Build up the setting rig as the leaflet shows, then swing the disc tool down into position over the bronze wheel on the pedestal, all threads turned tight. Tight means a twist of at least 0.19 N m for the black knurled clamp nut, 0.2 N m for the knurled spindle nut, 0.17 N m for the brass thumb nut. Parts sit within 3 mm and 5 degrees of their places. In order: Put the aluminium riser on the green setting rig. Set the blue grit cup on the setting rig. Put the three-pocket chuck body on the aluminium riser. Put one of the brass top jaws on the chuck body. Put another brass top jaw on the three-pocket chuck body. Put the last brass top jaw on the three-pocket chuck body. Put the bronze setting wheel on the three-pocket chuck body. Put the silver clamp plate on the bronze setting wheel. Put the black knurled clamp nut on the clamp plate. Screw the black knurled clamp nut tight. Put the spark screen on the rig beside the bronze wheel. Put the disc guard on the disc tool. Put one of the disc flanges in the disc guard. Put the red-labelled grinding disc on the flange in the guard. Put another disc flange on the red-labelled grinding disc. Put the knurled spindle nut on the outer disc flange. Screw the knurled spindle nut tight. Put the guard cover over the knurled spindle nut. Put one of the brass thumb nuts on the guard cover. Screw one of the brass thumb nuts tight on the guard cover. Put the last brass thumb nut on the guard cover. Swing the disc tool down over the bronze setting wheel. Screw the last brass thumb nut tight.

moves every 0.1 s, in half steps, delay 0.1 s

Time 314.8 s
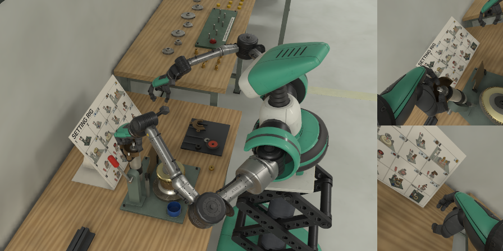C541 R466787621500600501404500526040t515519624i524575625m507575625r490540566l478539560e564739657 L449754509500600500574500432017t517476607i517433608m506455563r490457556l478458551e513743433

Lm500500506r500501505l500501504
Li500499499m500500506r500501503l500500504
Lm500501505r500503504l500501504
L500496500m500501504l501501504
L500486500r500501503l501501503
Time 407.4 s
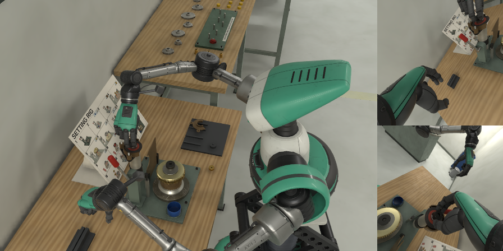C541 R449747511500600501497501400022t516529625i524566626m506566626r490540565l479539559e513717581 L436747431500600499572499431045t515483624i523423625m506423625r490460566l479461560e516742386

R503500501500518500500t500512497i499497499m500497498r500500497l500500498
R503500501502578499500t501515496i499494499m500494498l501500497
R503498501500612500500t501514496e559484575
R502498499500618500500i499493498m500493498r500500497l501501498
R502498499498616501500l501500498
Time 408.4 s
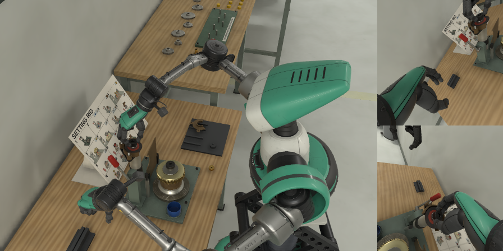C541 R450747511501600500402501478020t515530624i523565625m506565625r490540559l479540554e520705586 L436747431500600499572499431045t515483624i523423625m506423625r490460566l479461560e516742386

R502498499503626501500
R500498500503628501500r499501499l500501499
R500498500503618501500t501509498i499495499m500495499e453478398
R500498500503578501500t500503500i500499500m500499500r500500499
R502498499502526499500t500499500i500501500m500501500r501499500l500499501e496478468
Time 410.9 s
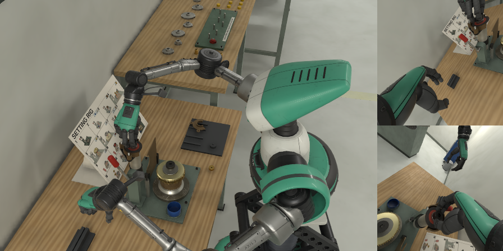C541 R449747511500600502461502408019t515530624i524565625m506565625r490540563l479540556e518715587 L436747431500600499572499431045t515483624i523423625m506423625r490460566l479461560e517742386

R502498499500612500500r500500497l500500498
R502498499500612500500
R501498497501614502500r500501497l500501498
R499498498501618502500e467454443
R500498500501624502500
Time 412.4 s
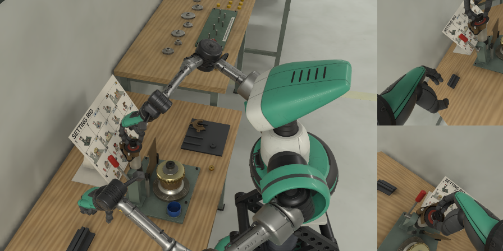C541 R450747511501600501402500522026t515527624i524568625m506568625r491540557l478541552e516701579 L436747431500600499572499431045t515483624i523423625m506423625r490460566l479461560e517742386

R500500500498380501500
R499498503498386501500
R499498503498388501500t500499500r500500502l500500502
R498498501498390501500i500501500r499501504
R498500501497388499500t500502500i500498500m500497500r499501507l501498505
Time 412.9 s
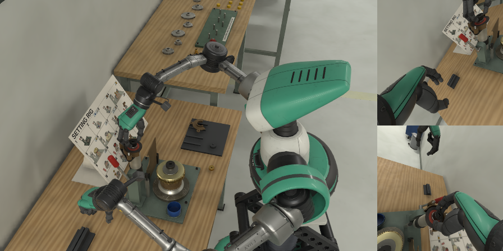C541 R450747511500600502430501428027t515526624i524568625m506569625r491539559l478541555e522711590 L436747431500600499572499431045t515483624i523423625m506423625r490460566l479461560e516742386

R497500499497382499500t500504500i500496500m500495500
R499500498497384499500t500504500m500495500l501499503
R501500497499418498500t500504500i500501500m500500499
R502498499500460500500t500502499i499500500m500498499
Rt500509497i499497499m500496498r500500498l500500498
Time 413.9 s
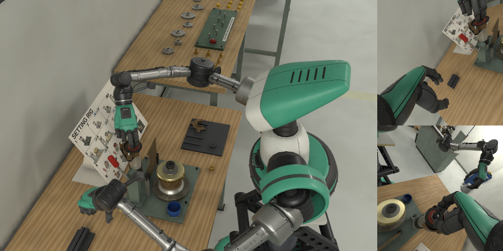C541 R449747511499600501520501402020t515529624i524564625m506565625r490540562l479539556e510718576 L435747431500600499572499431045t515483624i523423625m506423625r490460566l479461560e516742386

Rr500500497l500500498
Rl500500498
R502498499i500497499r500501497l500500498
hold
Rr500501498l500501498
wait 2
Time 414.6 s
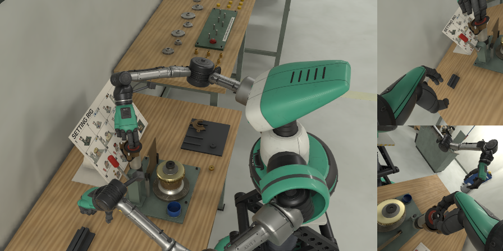C541 R449747511499600501520501402020t515529624i524564625m506565625r490541557l479541552e510718576 L435747431500600499572499431045t515483624i523423625m506423625r490460566l479461560e516742386

R502498499500548500500r499501499l500501499
R502498499502596499500e552490572
R504498500500620500500
R504498500498618501500t500511497i499497499m500495498r500501499
R503500498498614501500t501512497i499496499m500493497
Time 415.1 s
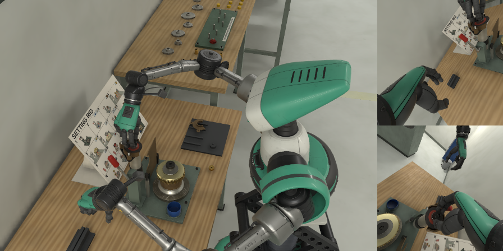C541 R450747511500600502459502409020t515529624i524564625m506565625r490542556l478542551e517716585 L436747431500600499572499431045t515483624i523423625m506423625r490460566l479461560e516742386

R502498499498610501500t502512497i499495499m500492497e521460513
R502498499500612500500t503512497r500501500
R502498499501616502500
R502500499503622501500
R501498497503624501500e456456426
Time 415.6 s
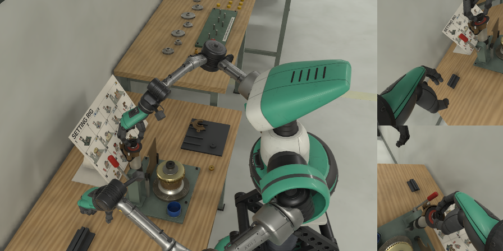C541 R450747511500600500401500484020t515530624i524565625m506565625r490543556l478542551e521708588 L435747431500600499572499431045t515483624i523423625m506423625r490460566l479461560e517742386

R501498497502626499500
R500498500502628499500
R502498499503608498500t501506498i499497499m500495498e462470404
R502498499504566500500t500501500i500499500m500499500
R503498501503504501500t500499500i500501500m500501500e506470487
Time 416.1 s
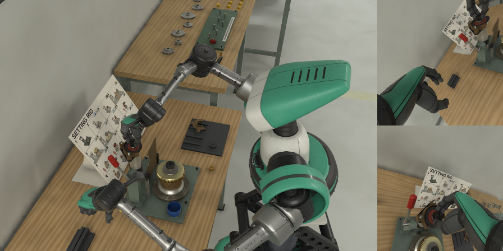C541 R449747511499600500436499577021t515529624i524565625m506566625r490543556l478542551e510698565 L435747431500600499572499431045t515483624i523423625m506423625r490460566l479461560e516742386

R503500501502440499500t500499500i500502500m500502500e528484546
R504498502502394499500t500498500i500502500m500502500
R504500502502376499500t500498500i500502500m500502500
R501500502500374500500
R499500503500376500500
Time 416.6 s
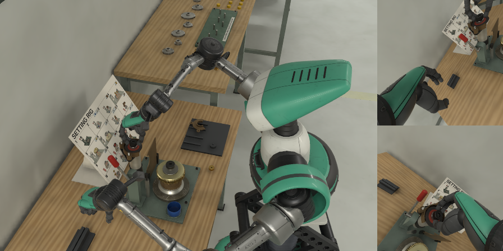C541 R450747511500600501400500507027t515527624i524569625m506569626r490543556l478542551e518702582 L436747431500600499572499431045t515483624i523423625m506423625r490460566l479461560e517742386

R499498503498380501500
R499498503498384501500t500499500i500499500e518542536
R499498503498388501500r500498503l500499503
R497498502498390501500t500499500r500497503
R497500502497388499500t499500500m500498499r500498508l501498507
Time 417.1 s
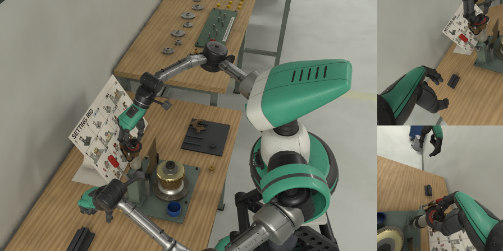C541 R450747511499600502440501420027t515526624i524568625m506569626r490541558l478541553e521712589 L436747431500600499572499431045t515483624i523423625m506423625r490460566l479461560e517741386

R498500501499384498500t500504500i500495500m500494499r500499508l501498507
R497500499499380498500
R499500498499406498500t500504500i500495500m501500500
R502500499499450498500t500501500i500499500m500499500
R503500501500518500500t500508498i499498499m500498499r500500499l500501499
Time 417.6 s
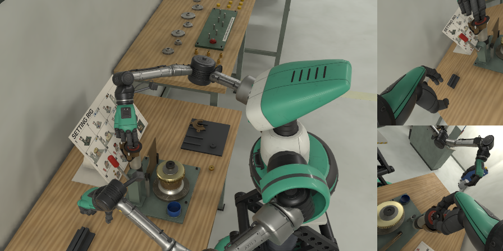C541 R449747511500600501516501401022t516527625i524564626m506566625r490540566l479539560e511717577 L435747431500600499572499431045t515483624i523423625m506423625r490460566l479461560e517741386

R503500501500578500500t500513496i499495498m500494498r500500497l501500497e541490560
R503500501500612500500t500511497i499497499m500496499
R503500501500618500500i499495499m500495499r500500497l501500497
R502500499500616500500t502511498i499494499m499493498r500500497l501500497e543464540
R502500499498612501500t503512497i499493498m499492497
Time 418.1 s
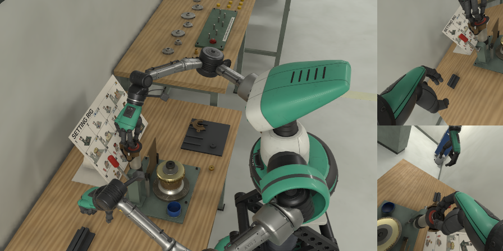C541 R450747511500600501439501421020t514529624i524564625m506565625r490540562l479539556e521713589 L436747431500600499572499431045t515483624i523423625m506423625r490460566l479461560e516742386

R502500499498612501500t503513496i499493498r500500497l500500498
R502500499500614500500l500500498
R502500499502616499500r500501497e476456458
R502500499503620501500t502512497l500501498
R502500499503624501500e454456416
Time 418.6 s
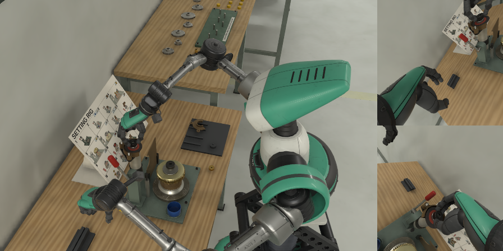C541 R450747511501600500400501497019t515530624i524564625m506565625r490540558l479539553e520705586 L435747431500600499572499431045t515483624i523423625m506423625r490460566l479461560e516742386

R500500500503628501500r500501498
R500500500502622499500t501509497i499494498m500494498r500501499
R503498501502584499500t500503499i500498499m500498499r499500500
R503498501502532499500t500500499i500501500m500501500r500499501e489492469
R503498501502464499500t500499500i500502500m500501500
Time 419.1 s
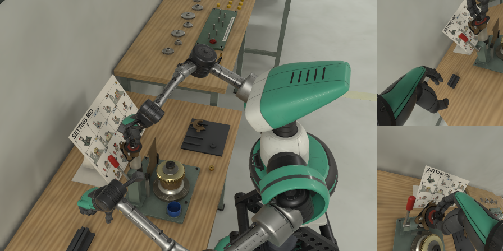C541 R449747511499600500436500577021t515529624i524565625m506566625r490541557l479540552e510699566 L435747431500600499572499431045t515483624i523423625m506423625r490460566l479461560e516742386

R504498502502410499500t500499500i500502500m500502500
R504500502500380500500t500498500i500502500m500503500e546522598
R501500502498374501500i500502500
R501498502498374501500m500501500e549536582
R501500502499378503500m500499500r500500501l500500502
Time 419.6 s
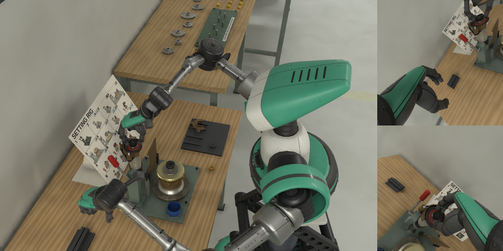C541 R450747511501600501400501505027t515527624i524568625m506569625r490540558l479540552e517702581 L436747431500600499572499431045t515483624i523423625m506423625r490460566l479461560e517742386

R501498502499382503500t500499500m500499500r500499503
R499500503498386501500r499501505l500499505
R497498502497388499500t500499501r500501504
R497498502497390499500m501500500r500500503
R498498501498388501500t500502501i499495500m501496500r500499504l500500503
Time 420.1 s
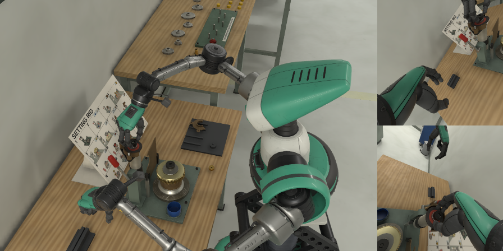C541 R450747511500600502443501418028t515526624i524569625m506569625r490541563l478539557e521712589 L436747431500600499572499431045t515483624i523423625m506423625r490460566l479461560e517742386

R499500498498382501500t500505500m500495500
R499500498499392498500t500506500i500495500m500495500
R501500497499432498500t500503499i500499499m500499499
R502500499500488500500t501508498i500498499m500498499r500501498l501500499
R501500502500556500500t501514496i499496499m500496498r500500497l501500497
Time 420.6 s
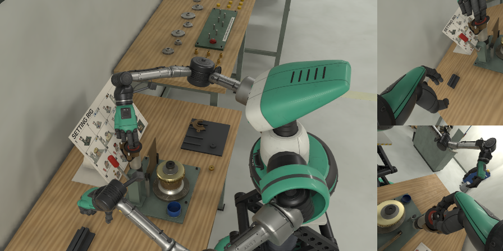C541 R449747511500600501518501402022t515527625i524565625m506565625r490540566l478539559e510718576 L435747431500600499572499431045t515483624i523423625m506423625r490460566l479461560e517742386

R502498503502602499500t501515496i499495499m500495498
R503498501500618500500t501515496i499494499m500494498r500500497l501500497e557476569
R503498498498616501500t501513496i499492498m500493498r500500497
R503498498498614501500l501501498
R501498497500612500500t503513496r500500497l500500498
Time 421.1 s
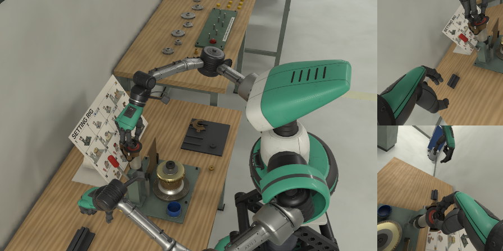C541 R450748511500600501437501422020t514530624i524564625m506566625r490540561l479539555e520715589 L436747431500600499572499431045t515483624i523423625m506423625r490460566l479461560e517742386

R501498497500614500500
R502498499501618502500m499492497r500501497l500500498e480458465
R502498499501622502500
R499498498503626501500e455452420
R499498498502628499500r500501499l500501499
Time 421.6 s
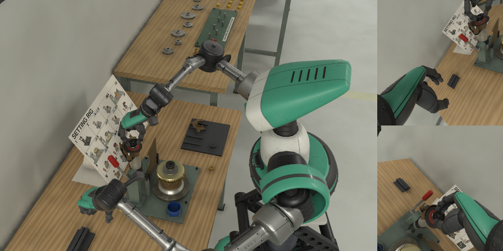C541 R450747511500600499401500512019t515530624i524564625m506565625r490541558l479540552e518706584 L435747431500600499572499431045t515483624i523423625m506423625r490460566l479461560e517742386

R500498500502626499500e451466394
R502496499503592498500
R503496501504544500500m500494498r499501499l500501499
R503498501503512501500
hold
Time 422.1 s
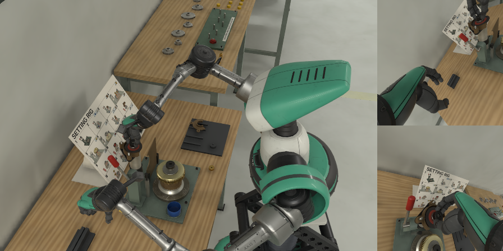C541 R449747511499600500435499576019t515530624i524564625m506565625r490542557l478541551e509700565 L435747431500600499572499431045t515483624i523423625m506423625r490460566l479461560e516742386

hold
R503498501501504497500t501509498i499495499m500496499e501492493
R502498499501500497500t500502500i500499500m500499500e507480496
R502498499500458500500t500499500i500501500m500501500e522480531
R503500501500408500500t500499500i500501500m500501500
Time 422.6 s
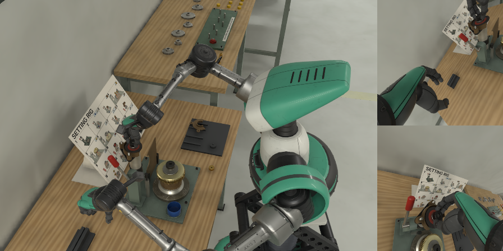C541 R449747511500600501434499576021t515529624i524565626m506566625r490542556l478541551e509698564 L435747431500600499572499431045t515483624i523423625m506423625r490460566l479461560e516742386

R504500502500380500500t500498500i500502500m500502500
R502500503500374500500t500497500i500502500m500502500
R501498502498374501500
R500498500498378501500
R500498500498382501500i500501500r500499502l500499501e526540542 Le500500500
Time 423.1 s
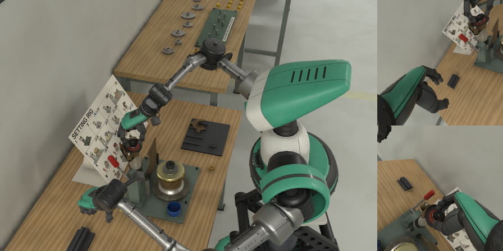C541 R450747511500600502401501483027t515526624i524568626m506569626r490542556l478541551e519704584 L436747431500600499572499431045t515483624i523423625m506423625r490460566l479461560e517742386

R499500503497388499500t500499500r501497503l501498505
R499498503497390499500i499501500r500499506l500499504
R497500502497390499500l500499503
R497500499498386501500t500505500i499494500m501495500r500500506l500499505
R497500499497380499500
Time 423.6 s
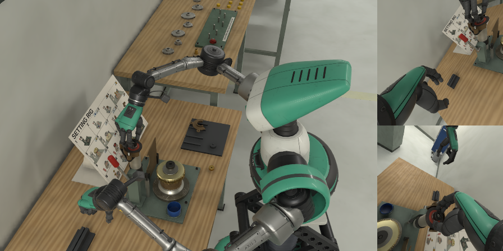C541 R450748511499600502468502405027t515526624i524568626m506568626r490540563l478539556e518715586 L436747431500600499572499431045t515483624i523423625m506423625r490460566l479461560e517742386

R500498500497392499500i500494500m500494500r500500503l501500503
R502500499499432498500t500501499i500497499m500498499
R502500499500490500500t500506498i500496498m500497498r500501499l501500499
R503500501502556499500t500512497i499495498m500496498r500500497l501500497e528492541
R502500503502600499500t500514497
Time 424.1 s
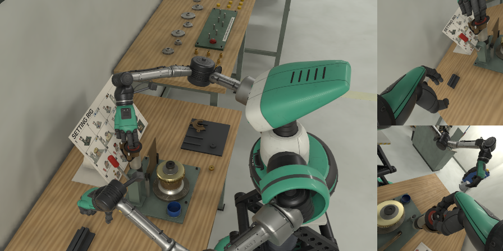C541 R449748511500600501502501400021t515528624i524563625m507564625r490540565l479539558e512718580 L435747431500600499572499431045t515483624i523423625m506423625r490460566l479461560e516742386

R503498501500618500500r500500497l501500497e555474565
R502498499498618501500t502511497i499494499m500494498r500500497l500500497
R502500499498614501500
R502500499498612501500t503510497r500500497l500500498e517462506
R502500499500614500500i499494498l500501498
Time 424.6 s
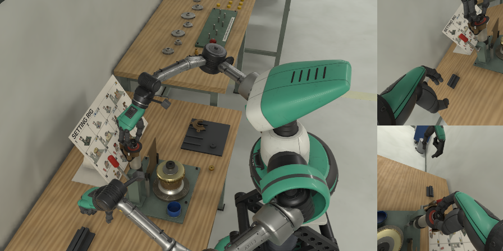C541 R450748511500600501418501443020t514530624i524564626m507566625r490540560l479539554e522710590 L436747431500600499572499431045t515483624i523423625m506423625r490460566l479461560e517742386

R502500499500618500500r500501497
R502500499501622502500e465458442
R502500499503626501500l500501499
R502498499502628499500i499493498r499501498l500501499e449460402
R502498499502628499500
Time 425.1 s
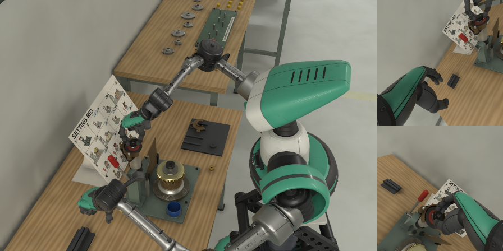C541 R449747511500600499410500544020t515530624i524564626m507565625r490541557l478541552e514701575 L435747431500600499572499431045t515483624i523423625m506423625r490460566l479461560e516742386

R502498499503594501500
R502498499503546501500r500502499l500501499
hold
hold
R503498501502500499500
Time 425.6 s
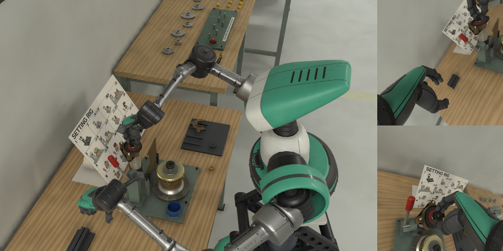C541 R449747511499600500436499576020t515529624i524564625m507565625r490543556l478542551e509699565 L435747431500600499572499431045t515483624i523423625m506423625r490460566l479461560e517742386

Rt501507499i499496499m499496499
R502498499500504500500t500502500i500499500m500499500e504486495
R502500499500492500500t500499500i500501500m500501500e510478501
R503500501500448500500t500499500i500501500m500502500e525484541
R503500501499402498500t500498500i500502500m500502500
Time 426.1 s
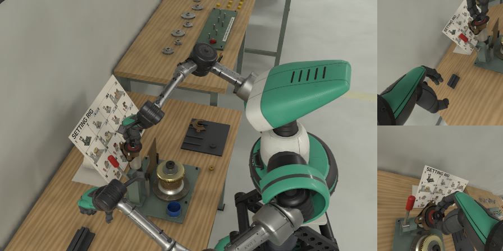C541 R449747511500600501427499568023t515528624i525566626m507567626r490543556l478542551e512696567 L436747431500600499572500431045t515483624i523423625m506423625r490460566l479461560e517741386

R504498502499378498500t500497500i500502500m500502500
R502498503500374500500t500498500
R501498502499376503500
R500500500498378501500
R500498500498382501500i500501500r500500501l500500501e523540540 Le498500501
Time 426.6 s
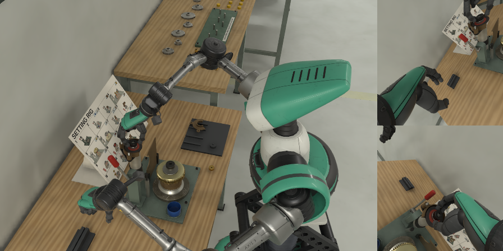C541 R450748511501600502405501469027t515526624i525568626m507569626r490543556l478542551e521706587 L436747431500600499572499431045t515483624i523423625m506423625r490460566l479461560e517742386

R498498501498386501500
R498498501498390501500r500499501
R497498502497390499500r500499502l501498502e467558478
R497500502497386499500t500504500i499493499m500494499r500497509l501497508
R498502501497380499500r500498509
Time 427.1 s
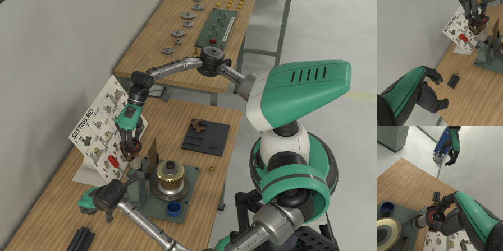C541 R450747511499600502463502407028t515526624i525569626m507569626r490542558l478541553e519714588 L436747431500600499572499431045t515483624i523423625m506423625r490460566l479461560e516742386

R500500500497400499500t500504500i499494500m500494500
R502500499499440498500t500501500i499499500m500499500
R503500501502502499500t500507498i499498499m500498499r500500499l501500499
R501500502502568499500t500512497i499496498m500497498r500500497l501500497e536492551
R501500502500608500500t500513496i500495498m499496498
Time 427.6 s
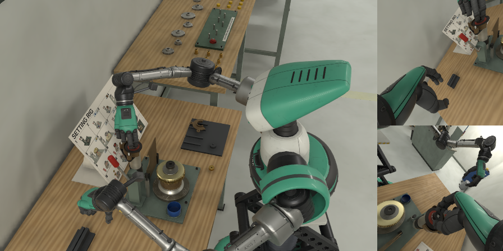C541 R449748511500600502499502400021t515528624i523564625m507565625r490540565l479539558e513719580 L435747431500600499572499431045t515483624i523423625m506423625r490460566l479461560e516742386

R503500501498618501500i500494499m499494498r500500497l501500497
R502498499498616501500t501511497r500500497e545472546
R502498499498614501500m500493498l501500498
R502498499498612501500r500500497l500500498
R502498499500614500500
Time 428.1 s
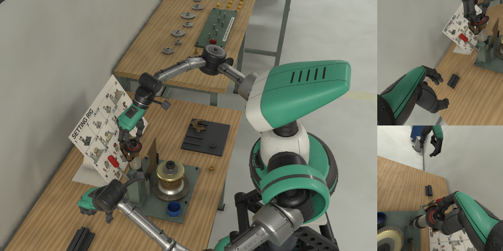C541 R450748511500600501421501439019t514530624i524564626m506566625r490540561l480539555e521714590 L436747431500600499572499431045t515483624i523423625m506423625r490460566l479461560e516742386

R502500499500618500500t503510497i498494498r500501497l500500498e474458458
R502500499501624502500
R502498499503626501500e453454417
R500500500502628499500t502510498i499493498r500501498l500501499 Le501500495
R500498500502624499500
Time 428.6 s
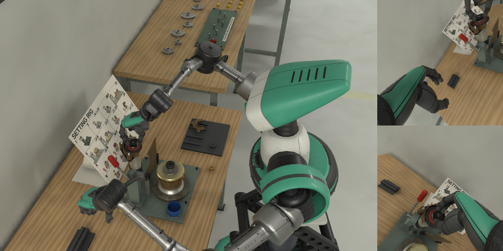C541 R450748511500600500407500537020t515530624i524565626m506565626r490541558l479539553e515704579 L436747431500600499572499431045t515483624i523423625m506423625r490460566l479461560e516742386

R502498499503584501500e468482424
R502498499503538501500r499501499l500501499
R503498501
hold
hold
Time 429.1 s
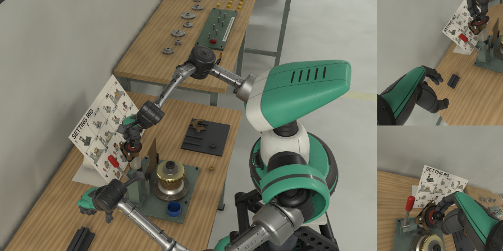C541 R449747511499600500436499577020t515529624i524564625m506565625r490542556l478541551e509700565 L436747431500600499572499431045t515483624i523423625m506423625r490460566l479461560e517741386

R502498499502504499500t501506499i499496499m500497499e501492493
R502500499502498499500t500501500i500499500m500499500e506484499
R503500501500456500500t500499500i500501500m500501500e522484534
R503500501499408498500t500498500i500502500m500502500
R504500502499380498500t500498500i500502500m500502500
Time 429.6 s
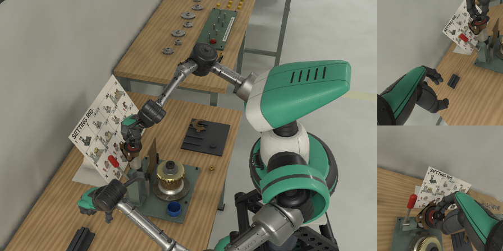C541 R450748511500600501417500555023t515528624i525566626m506567626r490542556l478541551e513699571 L436747431500600499572500431045t515483624i523423625m506423625r490460566l479461560e517741386

R503498501498374501500t500497500i500502500m500502500
R501498502498376501500i500502500m500502500
R500498500498378501500e541540564
R500498500498382501500
R498498501498386501500r500499502l500499501
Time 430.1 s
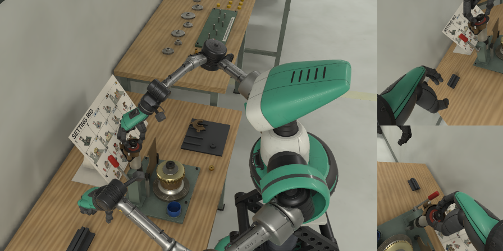C541 R450748511501600502407501463029t515525624i525569626m506569626r490542556l478541551e521707587 L436747431500600499572499431045t515483624i523423625m506423625r490460566l479461560e517741386

R499498503498390501500r501497503l501498503
R498498504498390501500i499500500r500499506l501499505
R498500501497388499500t500505500i499494500m500494500r500499508l501499507
R497500499497382499500l500500506
R499500498497392499500t500505500i500494500m500494500r500500504
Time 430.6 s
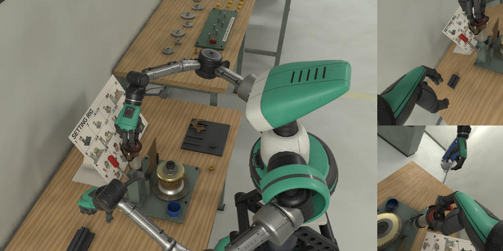C541 R450748511499600502478501402024t515527624i524566626m506567626r490540564l479539557e518716586 L436747431500600499572499431045t515483624i523423625m506423625r490460566l479461560e517741385

R501500497499430498500t500501499i500498499m500498498
R502500499500488500500t500507498i499496499m500497498r500501499l500500499
R501500502502556499500t500513496i499496498m500496497r500500497l501500497e532490544
R502498503500602500500t499512497m500497499
R503498501500618500500t500510498r500500497l501501497
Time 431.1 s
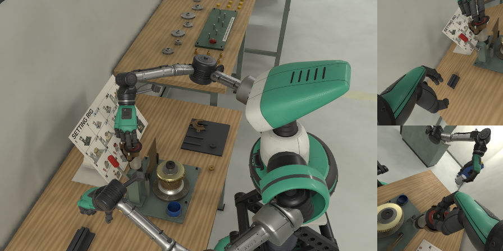C541 R449748511500600502493502400020t515529624i524564625m506565625r490540564l479539558e512718580 L435747431500600499572499431045t515483624i523423625m506423625r490460566l479461560e517741386

R502498499498618501500t501509498i499495499m500495499r500500497
R502498499498614501500t502510498i499494499m500493498l500500498e535462529
R502498499498612501500t503511497r500500497l500500498
R502498499500614500500l500500498
R500500500500618500500t504510497i499494498r500501497l500501498
